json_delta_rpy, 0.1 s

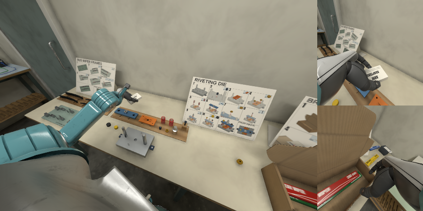R 486 -461 169, 17 12 -98, 57 -82 0, 34, tips 15 13 124, 15 80 125, 6 44 74. L 438 449 196, 69 -19 -70, -26 -96 0, 29, tips 17 -16 124, 15 -75 126, 6 -45 63. Base. Head 36 42. Camera 136 49 569, 60 44 -67, 59 -81 0

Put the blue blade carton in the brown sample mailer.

{"right": {"grip": 0.36}, "left": {"grip": 0.14}, "base": {"forward": 1.1, "left": -3.6, "turn_left": 0.1}}
